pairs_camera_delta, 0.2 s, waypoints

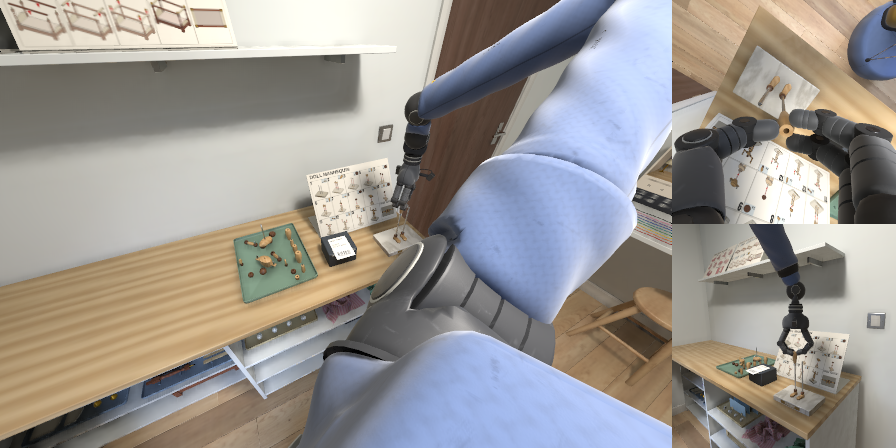R 265 -76 890, 1 79 62, -58 51 -64, 8, tips 0 -17 159, 15 15 160, -15 13 159. Base. Head -56 40. Camera 725, 0 -76 -64

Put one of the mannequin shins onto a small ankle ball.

position x=+1 y=+19 z=+17 rotation rx=+0.1 ry=-0.3 rz=+0.4 grip=-8 thumb thumb_x=+0 thumb_y=+3 thumb_z=-1 index index_x=+0 index_y=-3 index_z=-2 middle middle_x=+0 middle_y=-3 middle_z=-2 | base forward=+0 left=+0 turn_left=+0.0 | head pan=+0.1 tilt=+0.0
